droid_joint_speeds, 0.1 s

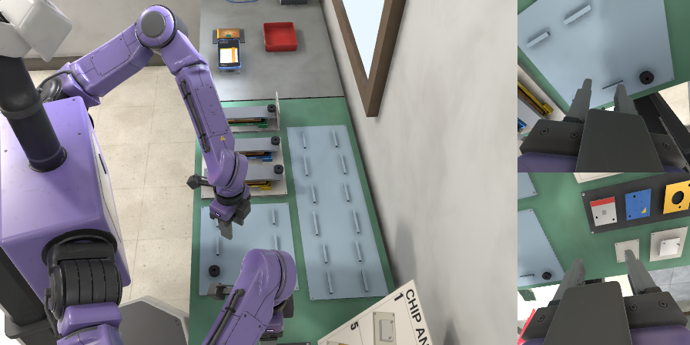R joints 155 96 36 133 -40 -128 102, 353 -347 981, 0 0 -100, -28 -96 0, 63. L joints 121 3 60 105 -44 -69 52, 376 -51 908, 1 1 -100, -79 -61 -1, 37. Torso joints 725. Base. Camera 213 -705 1879, 22 62 -76, 94 -34 0

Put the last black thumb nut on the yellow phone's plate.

[0.00, 0.00, 0.00, 0.00, 0.00, 0.01, -0.01, 0.33, 0.10, -0.65, 0.00, -0.10, 0.05, 0.37, 0.71, 0.60, 0.000, 0.000, 0.000, 0.00]
